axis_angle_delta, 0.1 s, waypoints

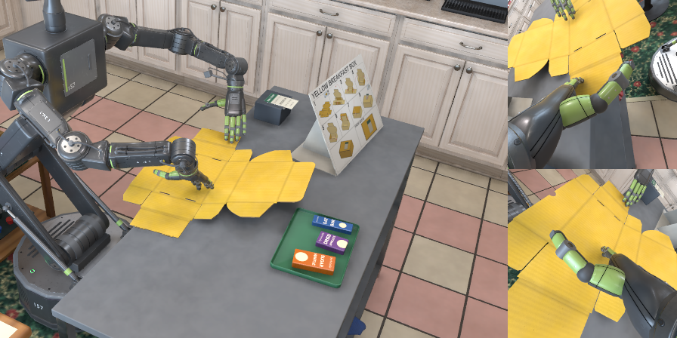R 581 -148 849, 3 -25 -97, -11 96 -25, 86, tips 116 43 47, 27 144 97, 11 145 110, -18 146 97, -38 123 85. L 476 349 828, -11 18 -98, -46 86 21, 92, tips 116 -43 47, 26 -142 97, 8 -159 95, -11 -147 95, -38 -123 85. Base. Camera 1255 -1318 1946, -30 76 -58, 90 42 8

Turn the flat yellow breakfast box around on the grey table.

right position: -1.8 1.4 2.0; rotation: -0.74 0.00 -0.67 8.0; gripper: 8.6; thumb: 0.0 0.0 0.1; index: 0.0 0.0 0.1; middle: 0.0 0.2 -0.2; ring: 0.0 0.0 0.0; little: 0.1 0.0 0.0
left position: -0.2 0.4 -0.4; rotation: 0.77 0.50 0.39 3.4; gripper: 7.8; thumb: 0.0 0.0 0.0; index: 0.2 0.2 0.4; middle: -1.2 1.3 1.3; ring: -0.5 0.2 0.3
base: 0.0 0.0 0.0
